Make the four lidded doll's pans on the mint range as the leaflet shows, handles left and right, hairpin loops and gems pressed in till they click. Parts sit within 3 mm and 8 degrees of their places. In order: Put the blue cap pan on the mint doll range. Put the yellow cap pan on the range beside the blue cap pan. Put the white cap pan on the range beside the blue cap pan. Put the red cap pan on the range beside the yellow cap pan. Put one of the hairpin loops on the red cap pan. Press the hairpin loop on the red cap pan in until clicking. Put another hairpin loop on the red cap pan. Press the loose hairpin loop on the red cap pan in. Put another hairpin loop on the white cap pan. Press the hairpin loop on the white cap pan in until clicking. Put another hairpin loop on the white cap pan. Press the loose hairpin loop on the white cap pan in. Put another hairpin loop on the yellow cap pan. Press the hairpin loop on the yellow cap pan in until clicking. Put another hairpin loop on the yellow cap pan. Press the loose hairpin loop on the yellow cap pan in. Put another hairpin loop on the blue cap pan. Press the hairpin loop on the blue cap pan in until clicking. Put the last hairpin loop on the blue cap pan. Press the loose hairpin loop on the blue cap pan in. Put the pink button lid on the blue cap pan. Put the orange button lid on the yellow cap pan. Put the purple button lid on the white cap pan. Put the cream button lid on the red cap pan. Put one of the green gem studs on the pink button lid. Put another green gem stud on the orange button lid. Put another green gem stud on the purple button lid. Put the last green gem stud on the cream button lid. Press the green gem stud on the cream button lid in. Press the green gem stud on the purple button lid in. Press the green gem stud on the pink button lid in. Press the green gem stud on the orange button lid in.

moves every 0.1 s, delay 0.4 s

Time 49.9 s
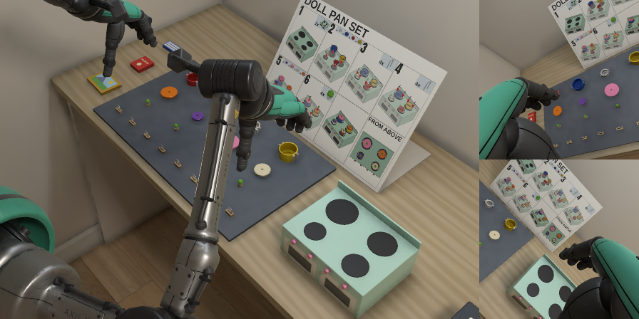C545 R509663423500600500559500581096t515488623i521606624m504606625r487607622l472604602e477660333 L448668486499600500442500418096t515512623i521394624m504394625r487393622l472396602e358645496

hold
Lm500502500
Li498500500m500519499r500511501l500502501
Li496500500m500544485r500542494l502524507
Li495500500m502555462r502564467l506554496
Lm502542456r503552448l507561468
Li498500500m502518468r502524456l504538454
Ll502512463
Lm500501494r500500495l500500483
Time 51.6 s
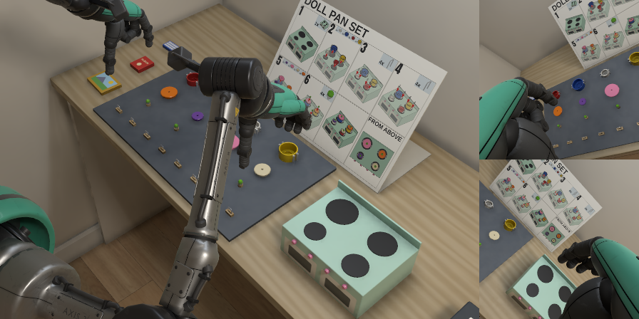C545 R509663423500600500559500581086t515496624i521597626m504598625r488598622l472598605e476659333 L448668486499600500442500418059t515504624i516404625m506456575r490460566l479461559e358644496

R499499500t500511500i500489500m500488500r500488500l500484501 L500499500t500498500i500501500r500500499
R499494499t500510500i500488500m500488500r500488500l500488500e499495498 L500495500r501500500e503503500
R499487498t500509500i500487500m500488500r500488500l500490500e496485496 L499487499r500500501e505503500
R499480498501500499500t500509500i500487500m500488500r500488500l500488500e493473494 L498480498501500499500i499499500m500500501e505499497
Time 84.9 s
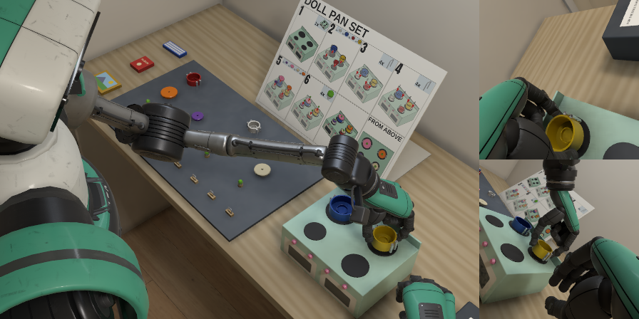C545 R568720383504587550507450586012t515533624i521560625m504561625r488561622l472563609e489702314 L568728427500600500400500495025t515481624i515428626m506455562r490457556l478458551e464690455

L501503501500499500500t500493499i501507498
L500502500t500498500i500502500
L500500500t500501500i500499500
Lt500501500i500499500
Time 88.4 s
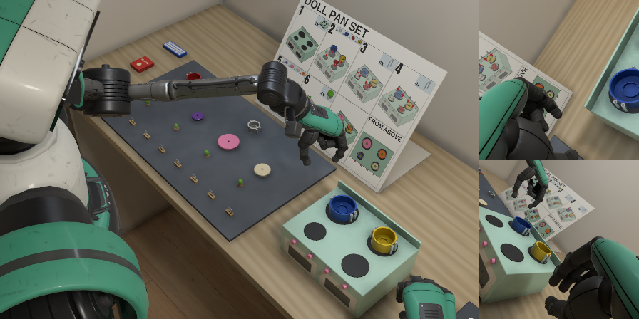C545 R568720383504587550507450586012t515533624i521560625m504561625r488561622l472563609e489702314 L540722474501600500401501484028t515483624i515424625m506456574r490460566l478461560e433690484

L472516545500497500500
L473517545500497500500
L473516545501497500500
L474515543501497501500
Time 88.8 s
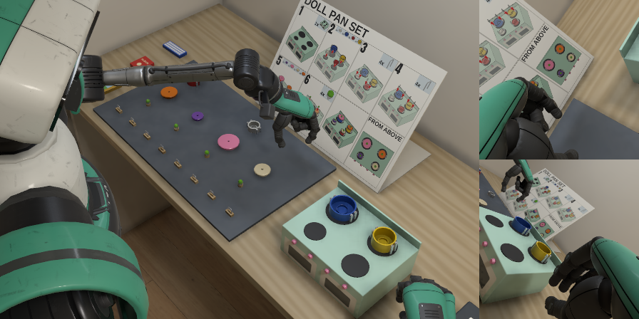C545 R568720383504587550507450586012t515533624i521560625m504561625r488561622l472563609e489702314 L528729494501600500402501480028t515483624i515424625m506456574r490460566l478461560e419686490

L477514538
L483510527500499500500
L489506517500499500500
L495503508
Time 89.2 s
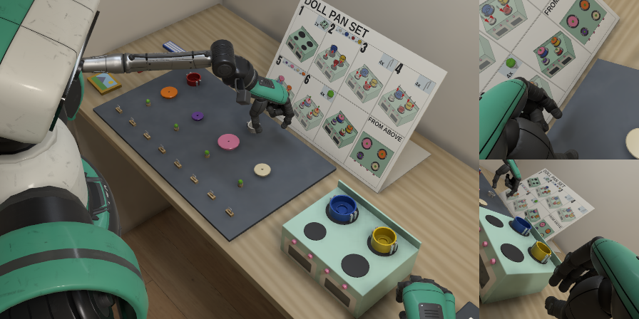C545 R568720383504587550507450586012t515533624i521560625m504561625r488561622l472563609e489702314 L515736515501600500403501476028t515483624i515424625m506456574r490460566l478461560e408680495

hold
hold
hold
L500503500
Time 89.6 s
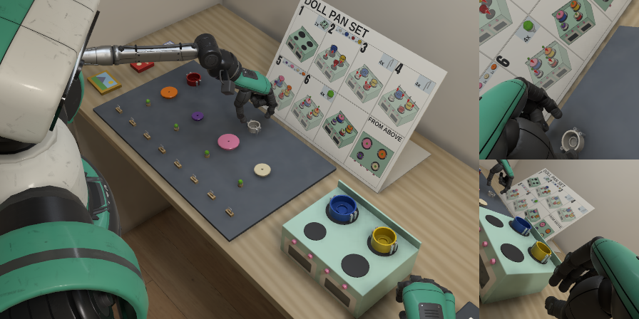C545 R568720383504587550507450586012t515533624i521560625m504561625r488561622l472563609e489702314 L509740526500600500403500474028t515483624i515424625m506456574r490460566l478461560e406678495

L499508501
L499513501
L500515500
L500513500
L500509500
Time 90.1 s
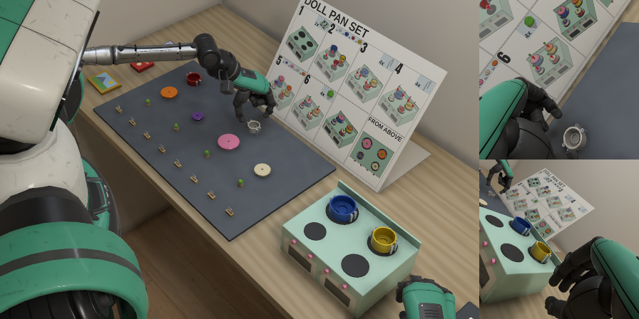C545 R568720383504587550507450586012t515533624i521560625m504561625r488561622l472563609e489702314 L508741526500600500403500474028t515483624i515424625m506456574r490460566l478461560e406679495

hold
hold
hold
Lt500495500i500504500
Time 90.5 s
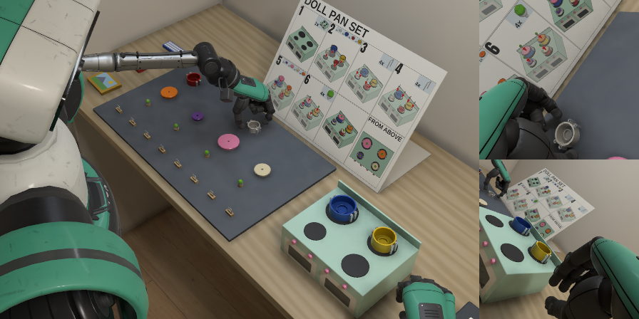C545 R568720383504587550507450586012t515533624i521560625m504561625r488561622l472563609e489702314 L508747526500600500403500474028t515483624i515424625m506456574r490460566l478461560e407681494

hold
Li500504500
Lt500496500i500504500
Li500504500
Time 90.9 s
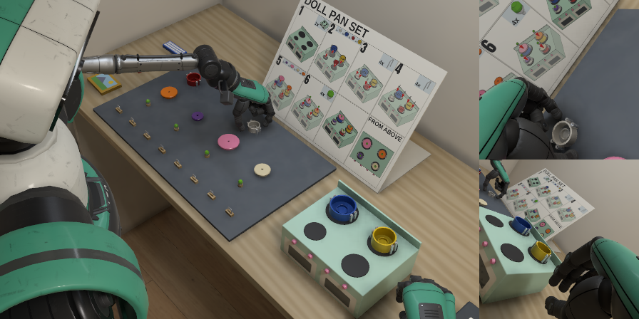C545 R568720383504587550507450586012t515533624i521560625m504561625r488561622l472563609e489702314 L508748526500600500403500474027t515482624i515425625m506456574r490460566l478461560e407682493

Lt500497500i500504500
Lt500497500i500504500
Lt500497500i500504500
Lt500496500i500504500
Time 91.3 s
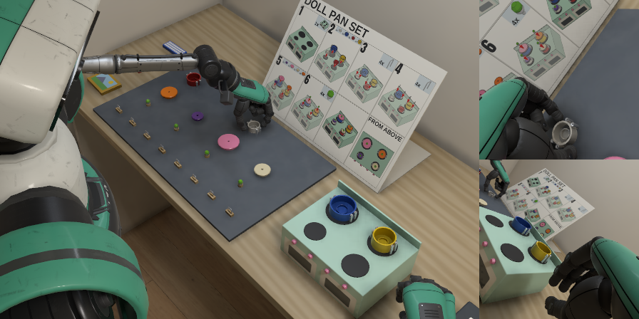C545 R568720383504587550507450586012t515533624i521560625m504561625r488561622l472563609e489702314 L508748526500600500403500474019t515477624i515430625m506456574r490460566l478461560e407682493

Lt500498500i500502500
Lt500494498i501506498m500500497r500500497l501500498
Li501507498
Lt500492498i501508498m500500497r500500497l501500497
Lt500491499m500500497r500500497l501500497
Lm500500497r500500497
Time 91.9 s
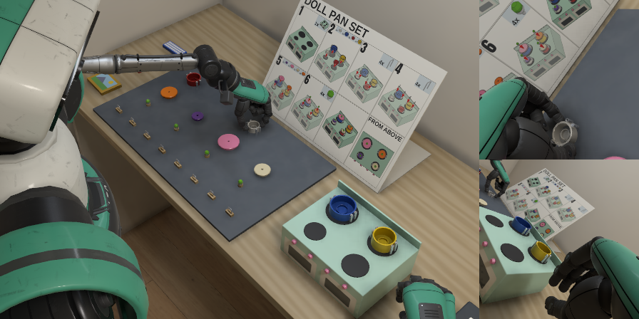C545 R568720383504587550507450586012t515533624i521560625m504561625r488561622l472563609e489702314 L508748526500600500403500474015t516475625i515433626m506456574r490460566l478461560e407682493

Li500508498m500500497r500500497l500500498
Lt501492498m500500497r500500497l500500498
L500497500i501509498m500500497l500500498
L500491500m500500497r500499497l500499498
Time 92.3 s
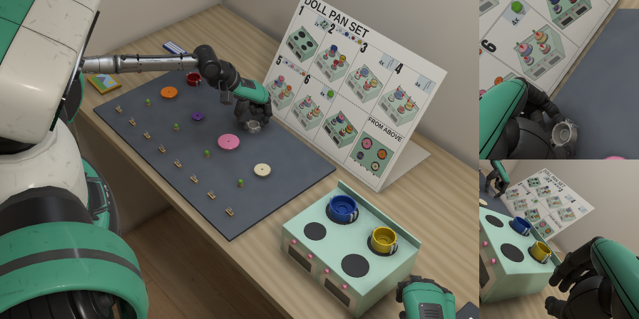C545 R568720383504587550507450586012t515533624i521560625m504561625r488561622l472563609e489702314 L508748526500600500403500474014t515474624i516434625m506456571r490460563l479461557e407682493

L501482495
L504474487m500500497l500499498
L507474477
L511480465m500499498r499499499l500499499
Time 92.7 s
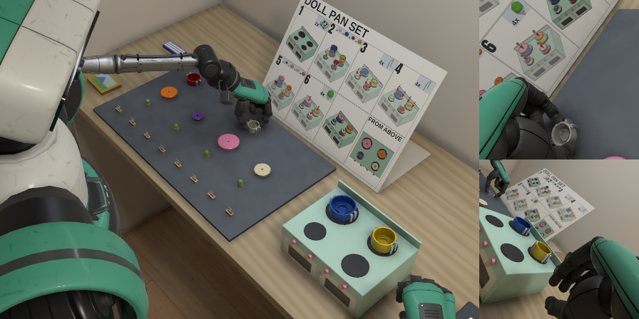C545 R568720383504587550507450586012t515533624i521560625m504561625r488561622l472563609e489702314 L508747526500600500403500474014t515474624i515434625m506456566r490460559l479461554e407681494

L514485457
L515487453e506506497
L515486452r500499499l500499499
L515486451
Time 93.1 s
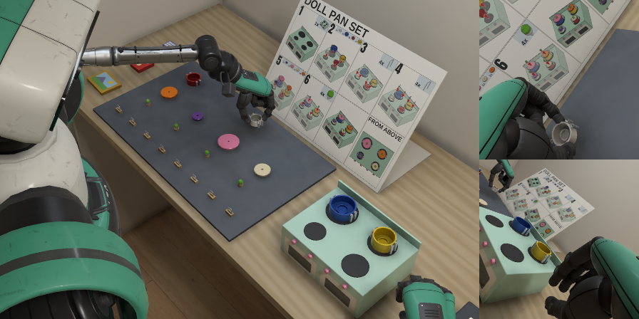C545 R568720383504587550507450586012t515533624i521560625m504561625r488561622l472563609e489702314 L510738521500600500403500474014t515474624i515434625m506456563r490459557l479459552e405679495

L516486451
L515487451
L515487451
L515486451499501500500
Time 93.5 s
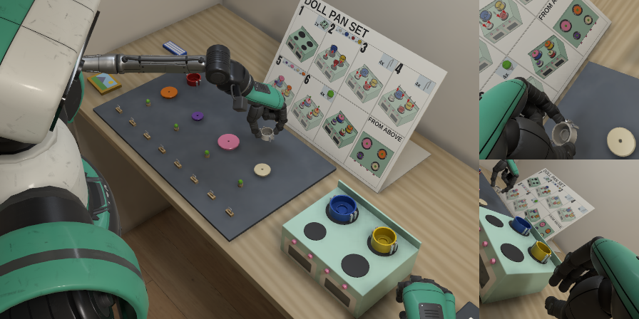C545 R568720383504587550507450586012t515533624i521560625m504561625r488561622l472563609e489702314 L516732502500600501404500474014t515474624i515434625m506455562r490458557l478458551e407681494

L515487451
L515488451
L516490450
L516492450
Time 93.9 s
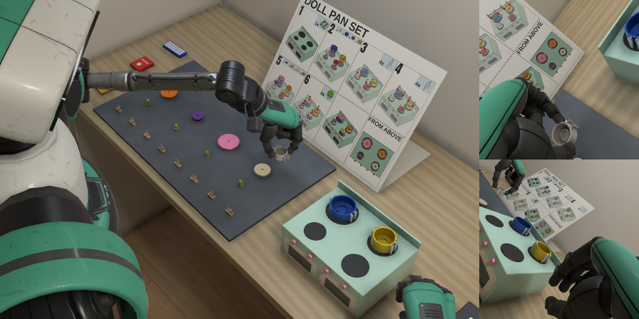C545 R568720383504587550507450586012t515533624i521560625m504561625r488561622l472563609e489702314 L522727480500600501404500473014t515474624i515434625m506455562r490457556l478458551e415688489

L515495451
L514498454
L511504461
L508513471t502491498i501508498r500499500
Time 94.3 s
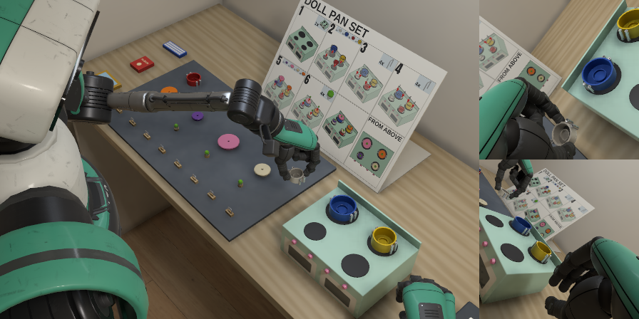C545 R568720383504587550507450586012t515533624i521560625m504561625r488561622l472563609e489702314 L529722459500600500403500474014t515474624i515434625m506455562r490457556l478458551e427694481

L505518482e505504491
L502518492
L500512498
hold
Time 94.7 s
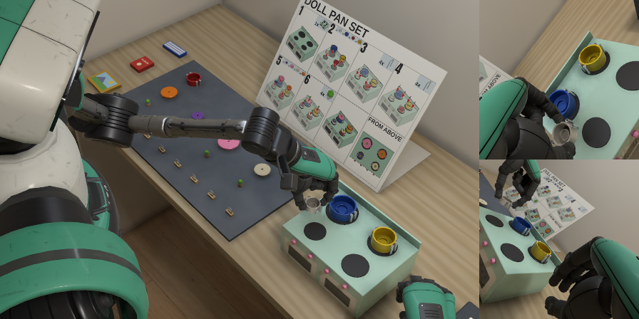C545 R568720383504587550507450586012t515533624i521560625m504561625r488561622l472563609e489702314 L535721440500600500403500474014t515474624i515434625m506455562r490457556l478458551e439699471

hold
hold
L500500500
hold
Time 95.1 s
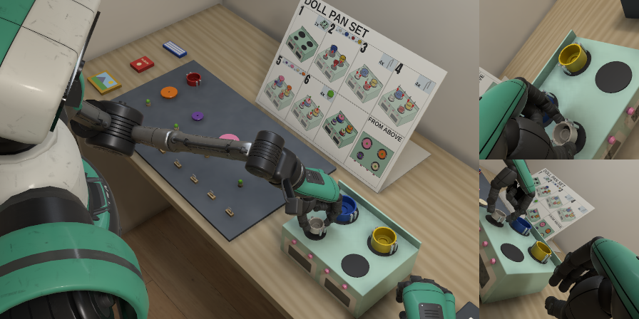C545 R568721383504587550507450586012t515533624i521560625m504561625r488561622l472563609e489702314 L536728435500600500403500474014t516474624i515434625m506455562r490457556l478458551e439700468

L500500501
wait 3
L499502499501500500500
L499503499
L499503499
L500503499t500493499i500506499
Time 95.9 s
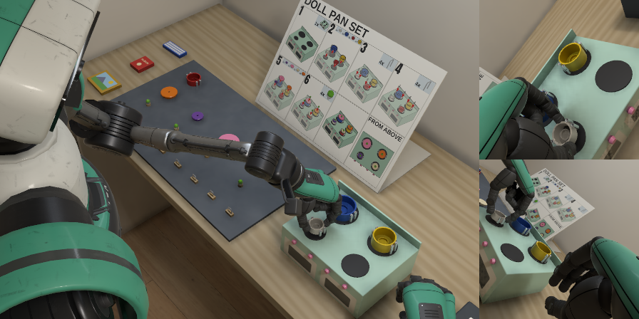C545 R568720383504587550507450586012t515533624i521560625m504561625r488561622l472563609e489702314 L536729435500600500403500474014t516474624i515434625m506455562r490457556l478458551e439700468

Lt500498500i500502500
Lt500501500i500499500
Lt500501500
Lt500502500i500498500
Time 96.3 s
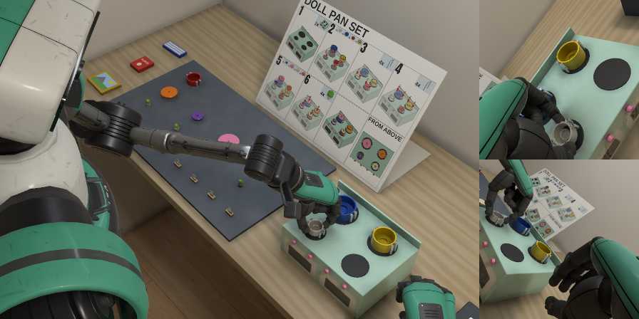C545 R568720383504587550507450586012t515533624i521560625m504561625r488561622l472563609e489702314 L536730435500600501403500474014t516474624i515434625m506455562r490457556l478458551e439700468

Lt500503500i500498500
Lt500504500i500496500
Lm500501503r500502502l500501502
Li500497500m500501506r500502504l500501503
Lr500502507l501502506
Lm500500506l501501503
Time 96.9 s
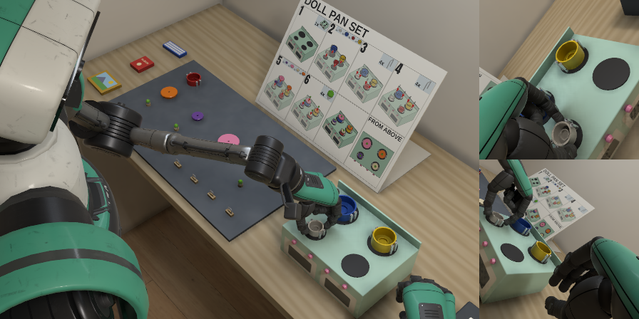C545 R568720383504587550507450586012t515533624i521560625m504561625r488561622l472563609e489702314 L536730435500600501403500474019t516477624i515431625m506455562r490457556l478458551e439700468

Lt499501500m500500506r500500502l501502504
Lr500500502l501501503
Lr500500502
Lm500500501l500500502
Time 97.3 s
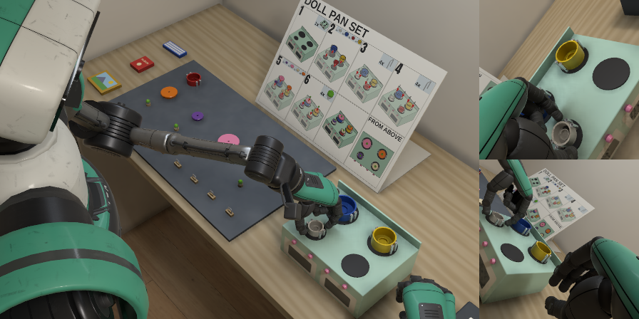C545 R568720383504587550507450586012t515533624i521560625m504561625r488561622l472563609e489702314 L536730435500600501403500474022t516479624i515427625m506456569r490459562l478460556e439700468

L499499500m500500501r500500502
L499493500
L499486501r500501501
L498480506
L495478513t500502500i500497500
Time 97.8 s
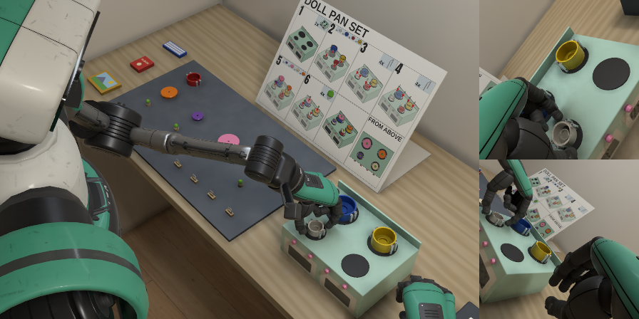C545 R568720383504587550507450586012t515533624i521560625m504561625r488561622l472563609e489702314 L536730435500600501403500474023t515480624i515427625m507456573r490459564l479461559e439700468

L489485523t500507500i500493500
L484494534500499501500
L480500542
L477502546
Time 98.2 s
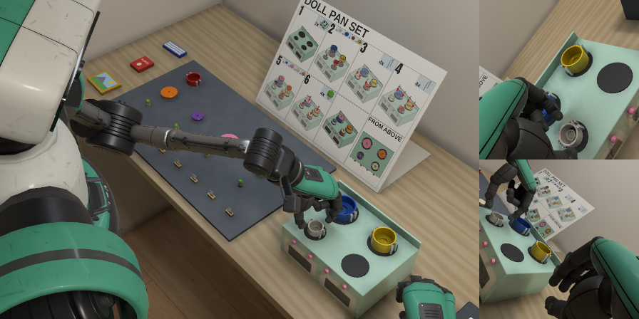C545 R568720383504587550507450586012t515533624i521560625m504561625r488561622l472563609e489702314 L536725436500600501403501474023t515480624i515427625m507456574r490460566l479461559e439700469

L476504548
L476506548e462481526
L477507548
L477507548
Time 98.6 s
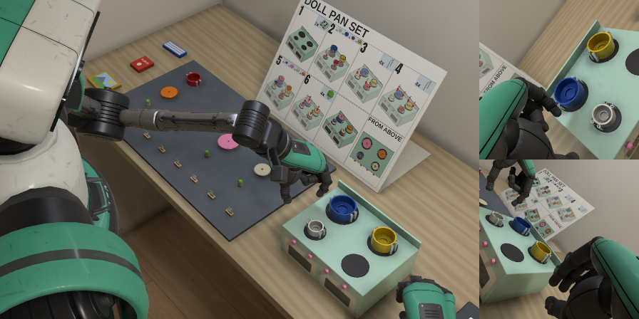C545 R568720383504587550507450586012t515533624i521560625m504561625r488561622l472563609e489702314 L528721452500600501404500473033t515486624i515420625m507456574r490460566l479461559e427696480

L476508549500499500500
L476508549
L476507548
L476507548
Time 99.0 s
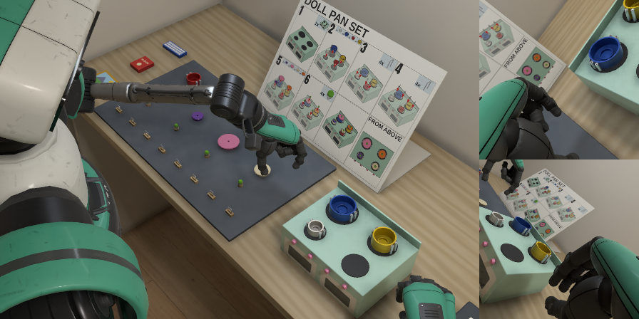C545 R568720383504587550507450586012t515533624i521560625m504561625r488561622l472563609e489702314 L519724470500600501404500474033t515487624i515420625m507456574r490460566l479461559e415689488

L476508549
L476508549
L476507548
L476507548500499500500
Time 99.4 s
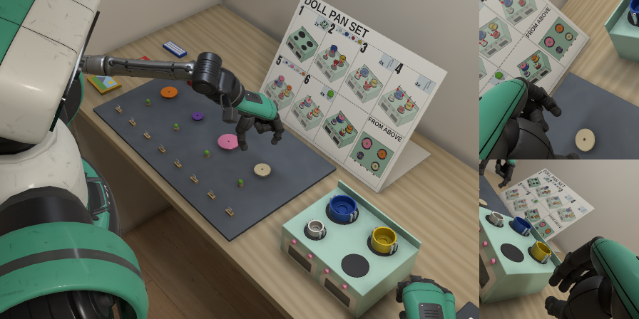C545 R568720383504587550507450586012t515533624i521560625m504561625r488561622l472563609e489702314 L509727491500600501404500473033t515487624i515420625m507456574r490460566l479461559e401678495

L476508548
L476508548
L476508549501499500500
L476508549
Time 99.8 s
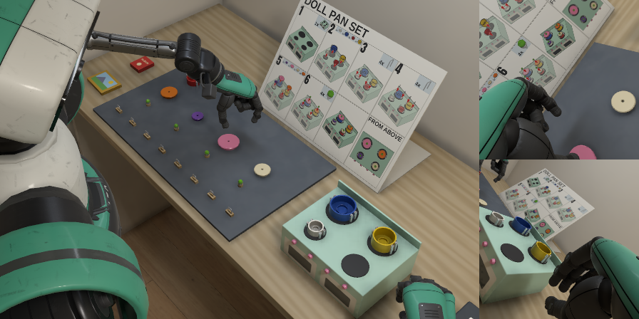C545 R568720383504587550507450586012t515533624i521560625m504561625r488561622l472563609e489702314 L499730511500600500404500473033t515487624i515420625m507456574r490460566l479461559e393664499

L476508547
L476508547
L476508548
L477508547501500501500
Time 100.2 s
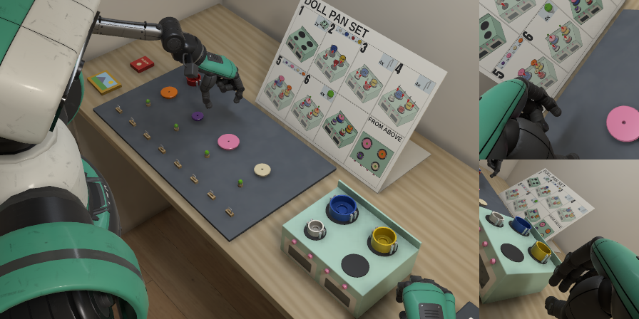C545 R568720383504587550507450586012t515533624i521560625m504561625r488561622l472563609e489702314 L489733532500600500404500473033t515487624i515420625m507456574r490460566l479461559e390659500

L478508544
L480507539
L486505528
L492503518
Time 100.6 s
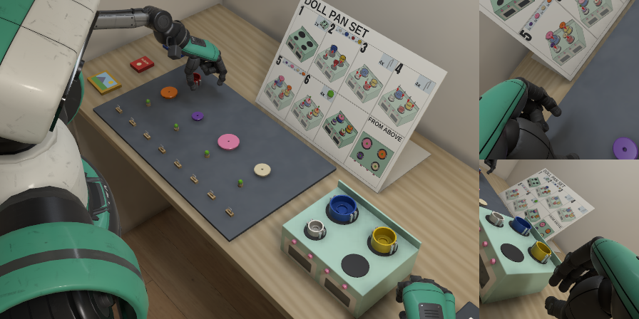C545 R568720383504587550507450586012t515533624i521560625m504561625r488561622l472563609e489702314 L477737556501600500404501472033t515487624i515420625m507456574r490460566l479461559e394667499

L496501508
L498500503
hold
hold
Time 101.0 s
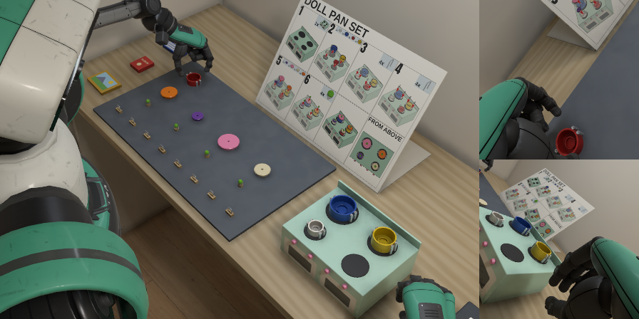C545 R568720383504587550507450586012t515533624i521560625m504561625r488561622l472563609e489702314 L470740570501600500404501472033t515487624i515420625m507456574r490460566l479461559e403671499

L501504500
L502508499
L502513499
L501515499500501500500
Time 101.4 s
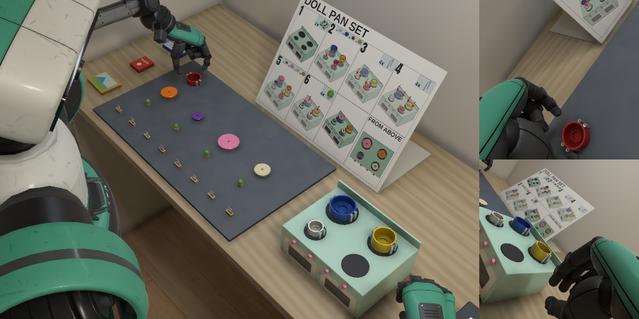C545 R568720383504587550507450586012t515533624i521560625m504561625r488561622l472563609e489702314 L469740572500600500404500472033t515487624i515420625m507456574r490460566l479461559e403671499

L500513500
L500509500
L500505500
hold
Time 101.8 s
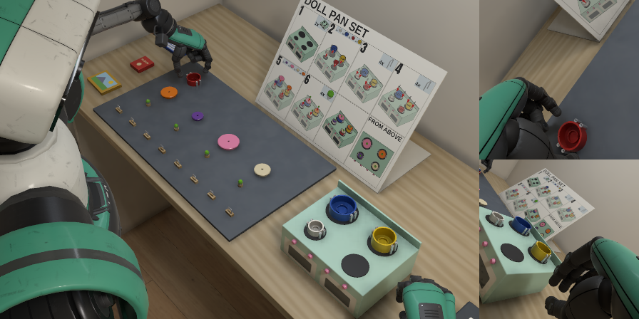C545 R568720383504587550507450586012t515533624i521560625m504561625r488561622l472563609e489702314 L470743572500600500404500472033t515487624i515420625m507456574r490460566l479461559e405673498

hold
L500499500t500496500i500503500
Lt500494500i500505500
Lt500494500i500505500
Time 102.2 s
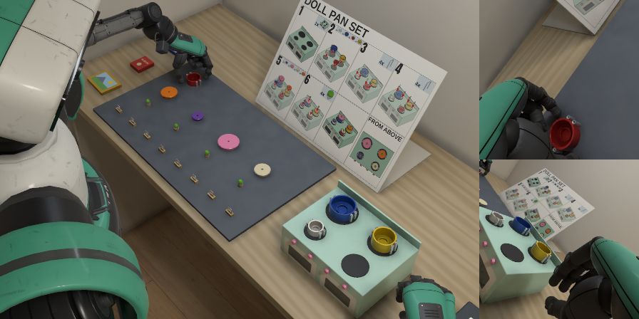C545 R568720383504587550507450586012t515533624i521560625m504561625r488561622l472563609e489702314 L470748572500600500404500473033t515487624i515420625m507456574r490460566l479461559e409675498

Lt500495500i500505500
Lt500496500i500505500
Lt500496500i500505500
Lt500496500i500505500
Lt500499500i500502500
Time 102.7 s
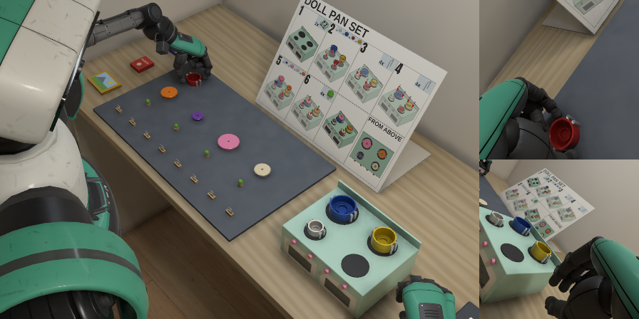C545 R568720383504587550507450586012t515533624i521560625m504561625r488561622l472563609e489702314 L470748572500600500404501473026t515482624i515424625m507456574r490460566l479461559e409675498

Lt501495499i501506499m500500498r500500499l500500499
Lt501493498i501508498m500500497r500500497l501500497
Lt501490498i501509498m500500497
Lm500500497r500500497
Lm500500497r500500497l501500498
Li500509498m500500497l500500498
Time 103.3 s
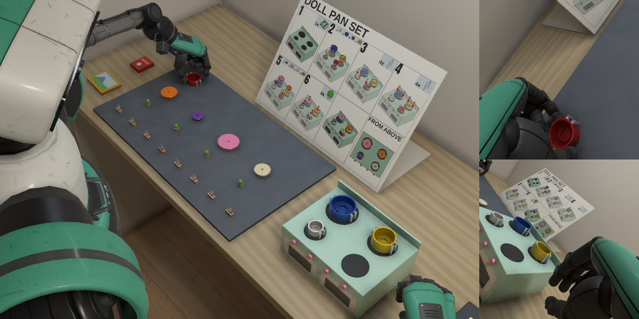C545 R568720383504587550507450586012t515533624i521560625m504561625r488561622l472563609e489702314 L470748572500600500404501473021t515478625i515429626m507456573r490460565l478461559e409675498

Lm500500497r500500497l500500498
L500498500t500490498i501509498m500500497r500500497l500500498
L500492500m500500497l500499498
L501485498
L505479491m500500497r500499498l500499498
